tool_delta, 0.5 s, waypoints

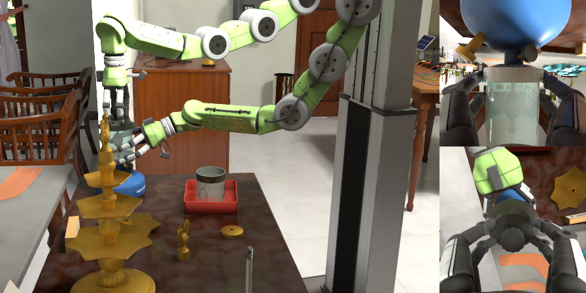R -293 395 1514, 0 100 0, -1 0 -100, 55, tips 19 -35 146, 18 36 146, -18 38 146, -18 -37 146. L -297 498 1514, -90 37 -23, 25 0 -97, 87, tips 19 52 147, 18 -51 147, -18 -43 147, -18 44 147. Base. Camera 633, 0 30 95, 100 -1 0

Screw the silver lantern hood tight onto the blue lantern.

R498501500500500632485t499526493i500462487m500460486r500540486 L501500499500500499485t500483500i501528498m501523496r501475496 B499500500
